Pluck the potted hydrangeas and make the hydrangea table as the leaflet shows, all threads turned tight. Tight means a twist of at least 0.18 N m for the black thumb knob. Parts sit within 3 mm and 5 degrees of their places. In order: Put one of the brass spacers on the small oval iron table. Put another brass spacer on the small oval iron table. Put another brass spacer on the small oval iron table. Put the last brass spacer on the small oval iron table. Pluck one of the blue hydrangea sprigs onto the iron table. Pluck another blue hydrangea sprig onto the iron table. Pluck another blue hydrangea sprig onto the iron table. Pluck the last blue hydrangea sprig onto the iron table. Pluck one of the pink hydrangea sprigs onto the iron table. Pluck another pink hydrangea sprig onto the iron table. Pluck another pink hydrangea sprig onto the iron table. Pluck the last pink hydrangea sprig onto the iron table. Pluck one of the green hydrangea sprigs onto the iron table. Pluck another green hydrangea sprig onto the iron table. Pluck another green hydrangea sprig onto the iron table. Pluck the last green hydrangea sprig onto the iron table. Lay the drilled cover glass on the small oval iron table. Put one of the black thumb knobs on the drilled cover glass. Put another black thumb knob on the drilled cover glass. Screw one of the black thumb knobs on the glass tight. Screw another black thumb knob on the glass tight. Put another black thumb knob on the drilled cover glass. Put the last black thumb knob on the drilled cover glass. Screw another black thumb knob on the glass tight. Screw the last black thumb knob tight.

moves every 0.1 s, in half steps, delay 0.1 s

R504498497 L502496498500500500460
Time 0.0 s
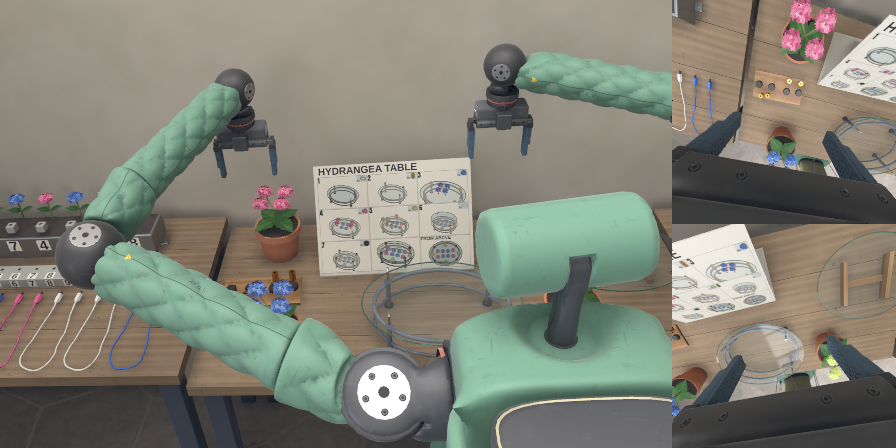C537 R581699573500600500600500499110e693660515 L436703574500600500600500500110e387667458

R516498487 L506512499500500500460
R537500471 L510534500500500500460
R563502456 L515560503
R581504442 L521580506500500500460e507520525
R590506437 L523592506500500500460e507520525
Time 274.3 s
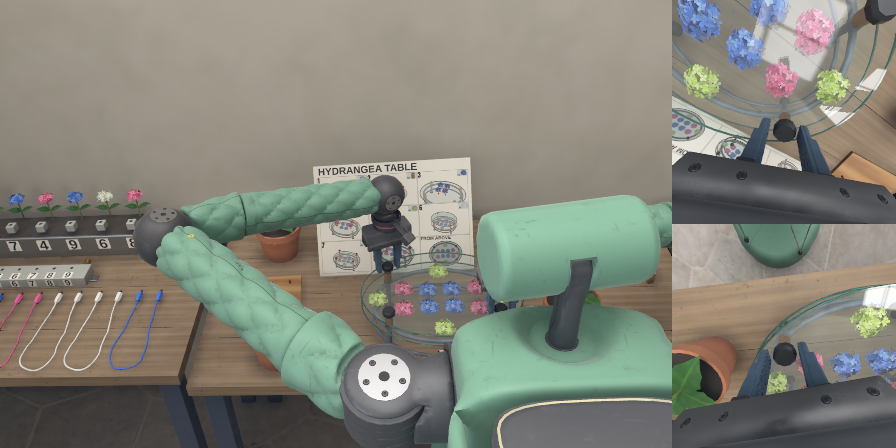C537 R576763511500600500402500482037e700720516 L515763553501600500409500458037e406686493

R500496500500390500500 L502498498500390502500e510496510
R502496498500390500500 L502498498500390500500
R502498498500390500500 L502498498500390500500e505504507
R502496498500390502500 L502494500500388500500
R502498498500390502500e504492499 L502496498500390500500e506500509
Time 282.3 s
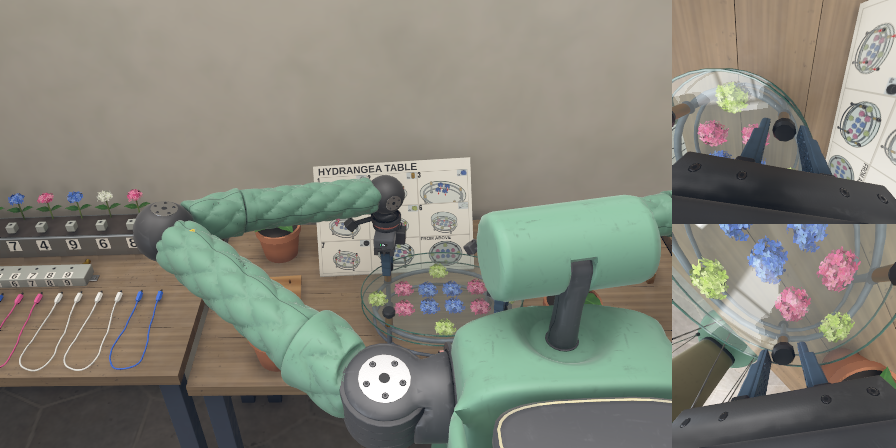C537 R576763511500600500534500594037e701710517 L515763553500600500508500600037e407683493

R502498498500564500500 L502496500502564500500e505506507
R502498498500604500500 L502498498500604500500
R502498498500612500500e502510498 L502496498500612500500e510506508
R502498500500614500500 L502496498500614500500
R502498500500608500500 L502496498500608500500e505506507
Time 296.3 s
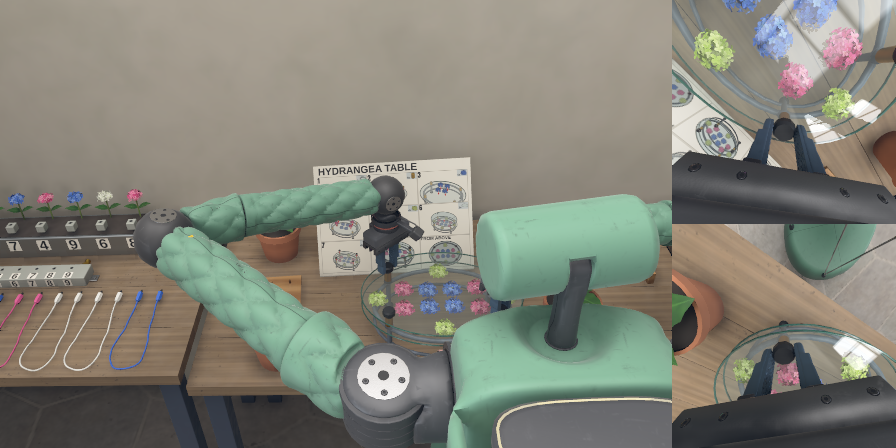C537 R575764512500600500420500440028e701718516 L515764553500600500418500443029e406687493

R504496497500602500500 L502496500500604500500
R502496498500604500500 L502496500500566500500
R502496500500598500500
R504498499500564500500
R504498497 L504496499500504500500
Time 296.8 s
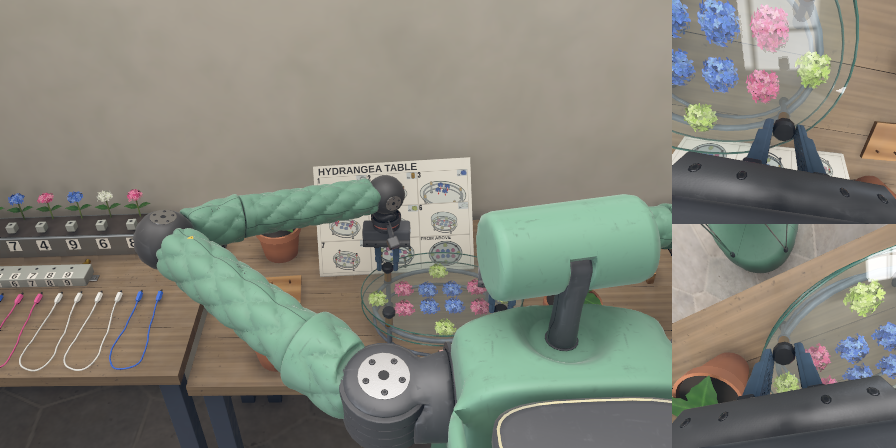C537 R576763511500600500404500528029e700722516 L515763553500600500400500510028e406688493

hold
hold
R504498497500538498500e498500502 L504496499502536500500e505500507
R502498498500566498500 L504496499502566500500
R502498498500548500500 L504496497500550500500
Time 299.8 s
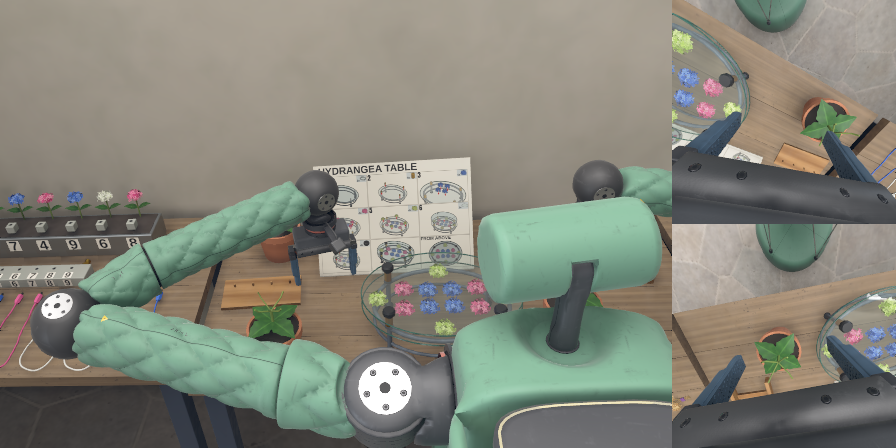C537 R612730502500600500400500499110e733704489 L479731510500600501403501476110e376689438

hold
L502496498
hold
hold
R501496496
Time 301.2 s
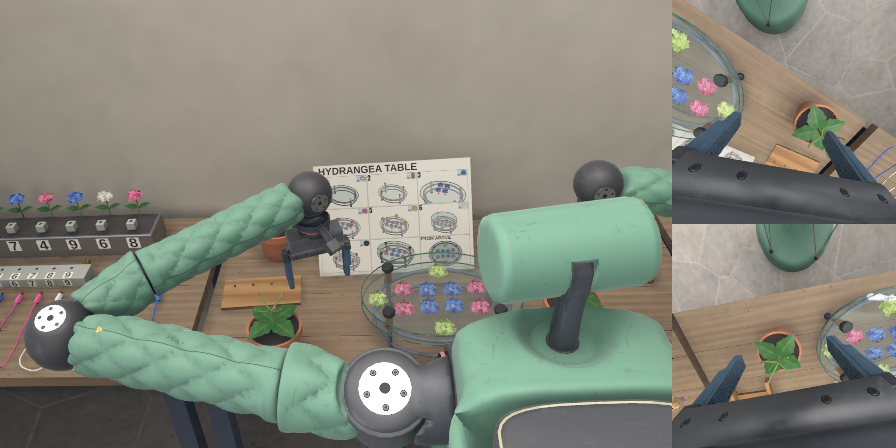C537 R612730502500600500400500499110e733704489 L477730507500600500404500473110e375690435

done
